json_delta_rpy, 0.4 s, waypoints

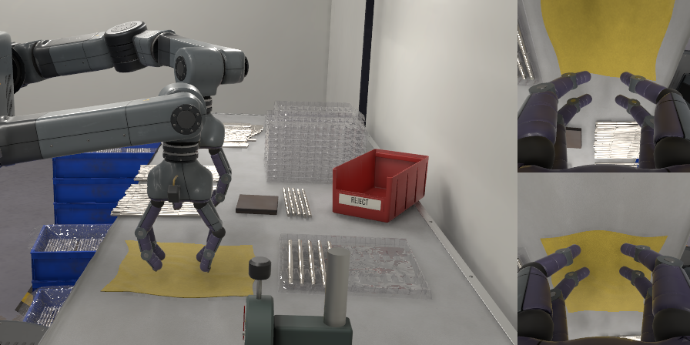R 586 -455 57, 0 1 -100, -100 0 0, 64, tips 22 -46 176, 22 37 176, -22 38 176, -22 -36 176. L 597 -243 101, 0 0 -100, -100 -3 0, 47, tips 22 36 176, 22 -30 175, -22 -30 175, -22 31 175. Camera 710 -1650 521, 1 97 -25, 100 0 3

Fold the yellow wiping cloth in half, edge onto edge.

{"right": {"position": {"x": -0.1, "y": -5.5, "z": -1.8}, "rotation": {"roll": -0.1, "pitch": -0.1, "yaw": 0.0}, "grip": 0.26, "thumb": {"thumb_x": 0.0, "thumb_y": 13.0, "thumb_z": -1.0}, "index": {"index_x": 0.0, "index_y": -9.0, "index_z": -1.5}, "middle": {"middle_x": 0.0, "middle_y": -9.1, "middle_z": -1.5}, "ring": {"ring_x": 0.0, "ring_y": 9.0, "ring_z": -1.5}}, "left": {"position": {"x": -8.9, "y": -15.8, "z": -29.8}, "rotation": {"roll": -0.1, "pitch": 0.2, "yaw": -1.1}, "grip": 0.32, "thumb": {"thumb_x": 0.0, "thumb_y": -2.3, "thumb_z": 0.3}, "index": {"index_x": 0.0, "index_y": -3.2, "index_z": 0.7}, "middle": {"middle_x": 0.0, "middle_y": -3.0, "middle_z": 0.7}, "ring": {"ring_x": 0.0, "ring_y": 2.8, "ring_z": 0.9}}}
